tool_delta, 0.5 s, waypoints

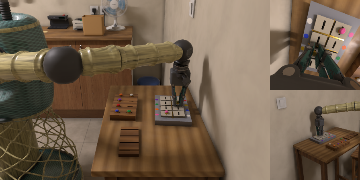R 189 518 933, 0 100 0, -100 0 7, 14. Camera 571, 0 45 89, 100 0 0

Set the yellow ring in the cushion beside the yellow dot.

R500500501500500500511
